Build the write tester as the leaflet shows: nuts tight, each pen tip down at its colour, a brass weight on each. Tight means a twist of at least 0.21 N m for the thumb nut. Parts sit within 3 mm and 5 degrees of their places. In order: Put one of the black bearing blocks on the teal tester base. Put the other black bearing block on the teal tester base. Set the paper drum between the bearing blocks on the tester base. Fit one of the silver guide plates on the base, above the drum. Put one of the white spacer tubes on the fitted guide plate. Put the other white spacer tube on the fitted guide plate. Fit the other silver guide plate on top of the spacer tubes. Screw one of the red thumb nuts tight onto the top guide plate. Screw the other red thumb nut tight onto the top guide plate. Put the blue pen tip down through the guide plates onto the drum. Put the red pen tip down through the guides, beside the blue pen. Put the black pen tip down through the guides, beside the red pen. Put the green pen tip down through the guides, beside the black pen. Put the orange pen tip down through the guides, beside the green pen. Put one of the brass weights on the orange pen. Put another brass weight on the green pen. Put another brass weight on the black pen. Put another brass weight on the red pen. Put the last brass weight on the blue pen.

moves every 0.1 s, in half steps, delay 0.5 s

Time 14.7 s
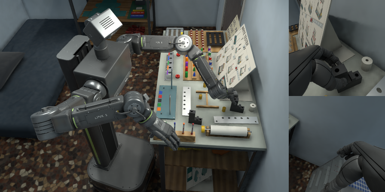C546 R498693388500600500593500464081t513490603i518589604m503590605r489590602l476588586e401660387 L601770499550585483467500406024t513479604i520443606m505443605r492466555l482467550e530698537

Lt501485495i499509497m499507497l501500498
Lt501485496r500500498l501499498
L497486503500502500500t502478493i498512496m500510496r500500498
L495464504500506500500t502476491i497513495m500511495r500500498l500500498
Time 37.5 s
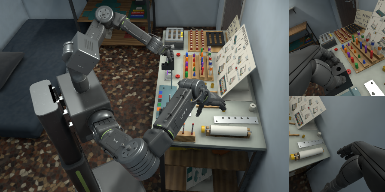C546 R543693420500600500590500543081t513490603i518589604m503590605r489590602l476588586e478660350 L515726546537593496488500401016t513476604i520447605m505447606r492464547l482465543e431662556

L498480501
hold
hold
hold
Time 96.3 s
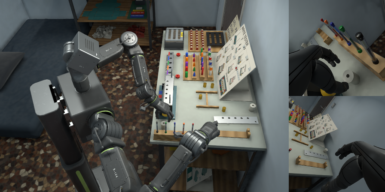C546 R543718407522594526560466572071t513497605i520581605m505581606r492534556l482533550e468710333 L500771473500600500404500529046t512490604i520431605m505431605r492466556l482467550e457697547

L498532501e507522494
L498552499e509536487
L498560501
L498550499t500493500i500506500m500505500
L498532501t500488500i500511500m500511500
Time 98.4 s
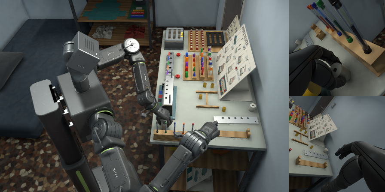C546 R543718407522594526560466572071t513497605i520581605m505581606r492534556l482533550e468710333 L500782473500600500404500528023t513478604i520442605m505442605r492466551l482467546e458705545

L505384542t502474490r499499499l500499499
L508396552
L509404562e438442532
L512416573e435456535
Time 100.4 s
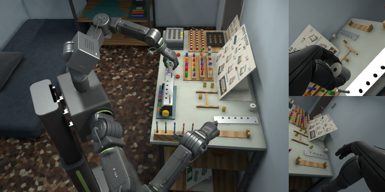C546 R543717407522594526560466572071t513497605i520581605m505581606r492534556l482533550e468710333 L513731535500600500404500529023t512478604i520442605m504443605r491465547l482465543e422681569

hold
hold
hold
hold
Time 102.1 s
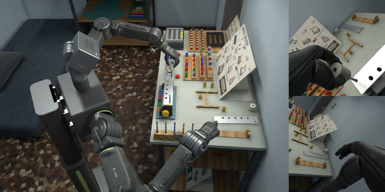C546 R543717408522594526560466572071t513497605i520581605m505581606r492534556l482533550e468710333 L515738546500600497404501528023t511477604i521442605m506442605r491464547l482465543e421687571

L498512499
L498512499e504500499
L498514499e504500499
L498514499
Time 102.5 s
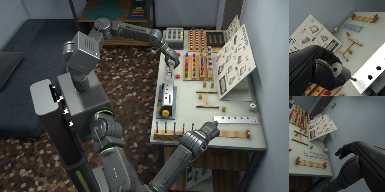C546 R543717408522594526560466572071t513497605i520581605m505581606r492534556l482533550e468710333 L516741546500600497404501528023t511478604i521443605m506442605r491464547l482465543e421688571

L498512499
L498510499
hold
hold
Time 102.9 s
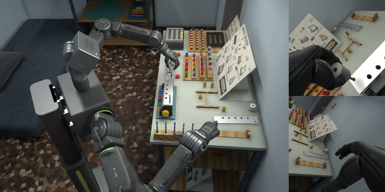C546 R543717408522594526560466572071t513497605i520581605m505581606r492534556l482533550e468710333 L516743546500600497404501528023t512478604i521443605m505442605r491464547l482465543e422689571

hold
hold
L498516499
L498532499t506474490
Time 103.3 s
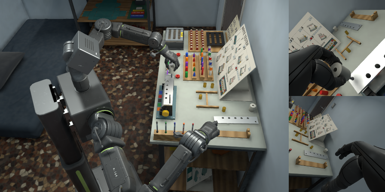C546 R543717408522594526560466572071t513497605i520581605m505581606r492534556l482533550e468710333 L516745546500600497404501528023t512478604i521443605m505442605r491464547l482465543e422689571

L498544501
L498546499
L498540499
L498532499
hold
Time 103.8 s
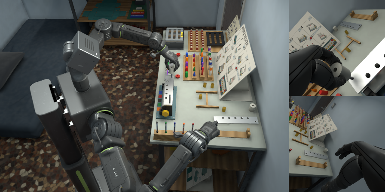C546 R543717408522594526560466572071t513497605i520581605m505581606r492534556l482533550e468710333 L516746546500600497404501528023t512478604i521443605m505442605r491464547l482465543e422689571

hold
hold
hold
Lt502486496i498508498m500506498
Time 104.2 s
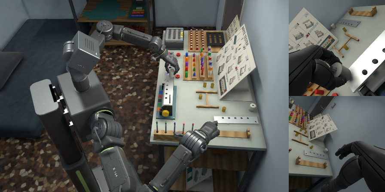C546 R543717408522594526560466572071t513497605i520581605m505581606r492534556l482533550e468710333 L516753546500600497404501528023t513478604i521443605m505443605r491464547l482465543e423693571

Lt500501500i500501500m500501500
L498498499i500499500m500499500
Lt500501500i500498500m500498500
L496496499t501501500i500498500m500498500
L496492499t501502500i500497500m500497500
L498472501t500509500i500493500m500491500r500501503l500501502
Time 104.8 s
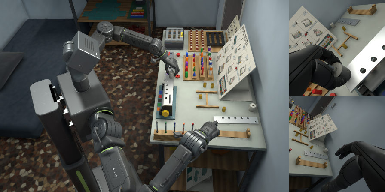C546 R543717407522594526560466572071t513497605i520581605m505581606r492534556l482533550e468710333 L516755546500600497404501528023t513478604i520442605m505443605r491464547l482465543e423694571

L498450501t500503500i500498500m500496500l501502502e498478499
L493424506498492501500t499507500i500494500m500493500l501502503e487464499
L486410510496482501500t500503500m500498500r500501505l501502503e477456500
L479410520496476501500m500498500l500500504
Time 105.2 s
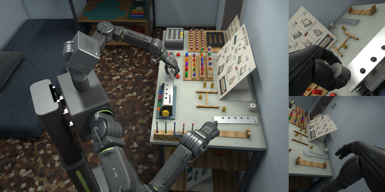C546 R543717407522594526560466572071t513497605i520581605m505581606r492534556l482533550e468710333 L516755546500600497404501529028t513481604i520440606m505440605r491464547l482465543e423694571

L469422529496474499500t500501500r500500503
L458444543496470499500r500500502l500500502
L447464556496464501500r500500502
L436488570494454502500
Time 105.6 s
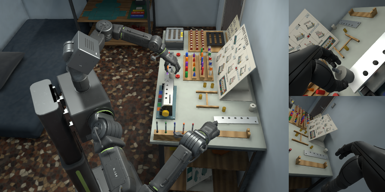C546 R543717407522594526560466572071t513497605i520581605m505581606r492534556l482533550e468710333 L515749546500600497404501528039t513486604i520435606m505434605r491465550l482467545e422691571

L426506579494444500500l500500501
L420524585492432500500e412514512
L418536585491424498500
L420546585491418498500
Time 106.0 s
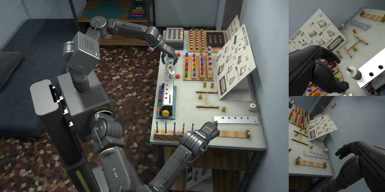C546 R543717407522594526560466572071t513497605i520581605m505581606r492534556l482533550e468710333 L511736550501600495401501514045t513489604i520432606m505432605r491466554l482467549e415685572

L421552582493416496500
L421556582493416496500
L419558583494416493500
L416562586494420493500
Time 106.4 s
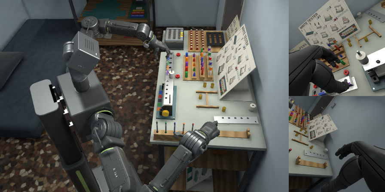C546 R543717408522594526560466572071t513497605i520581605m505581606r492534556l482533550e468710333 L501736562502600492401501484045t513489604i520432606m505432605r492466555l482468550e402687575

L413566589496426495500
L411568591496438495500
L415566588497448497500
L426556577499462496500
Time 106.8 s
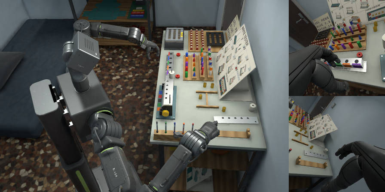C546 R543717408522594526560466572071t513497605i520581605m505581606r492534556l482533550e468710333 L488744576509599489419501441045t513489604i520432606m505432605r491466555l482468550e390692576

L442544560499472498500
L463526537
hold
hold
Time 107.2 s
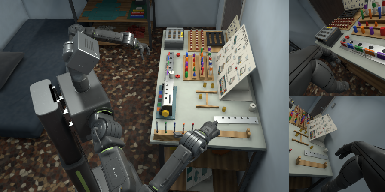C546 R543717408522594526560466572071t513497605i520581605m505581606r492534556l482533550e468710333 L475754591517598491451501413045t513489604i520432606m505432605r491466555l482468550e381698575

hold
hold
B500501498
B499503494
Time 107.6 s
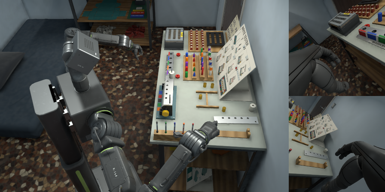C546 R543717408522594526560466572071t513497605i520581605m505581606r492534556l482533550e468710333 L465762602520598493467500405045t513489604i520432606m505432605r491466555l482468550e375701573

B498506489
B497509483
B497512477
B496516471
L498500501 B494519465
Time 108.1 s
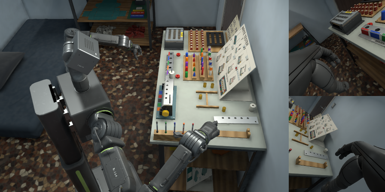C546 R543717407522594526560466572071t513497605i520581605m505581606r492534556l482533550e468710333 L464763602520598494468500405045t513489604i520432606m505432605r491466555l482468550e375701573

B493522459
B493524454
B493527450
B492530445
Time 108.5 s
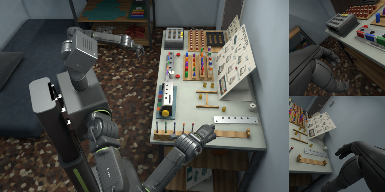C546 R538717403523594525564466569071t513497605i520581605m505581606r492534556l482533550e460710332 L470762602519598493464500407045t513489604i520432606m505432605r491466555l482468550e378701578

B492533440
B491535436
B491537433
B490539429
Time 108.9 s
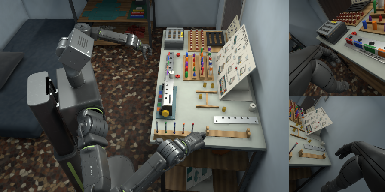C546 R526717395526594522571466561071t513497605i520581605m505581606r492534556l482533550e439710334 L482762600519598491453500412045t513489604i520432606m505432605r491466555l482468550e388701587

B490540425
B490542423
B490543421
B489544418
